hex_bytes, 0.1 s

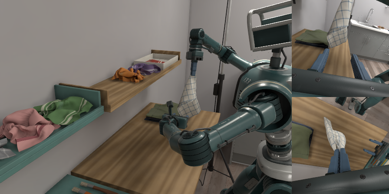R 258 318 1281, -7 98 -19, 20 -17 -96, 2. L 173 487 1086, 40 17 90, 91 0 -40, 55. Base. Camera 1509, 0 33 94, 100 -1 0

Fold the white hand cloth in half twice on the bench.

8047FA8017FE81F70BFFF800800800800800800806800800800
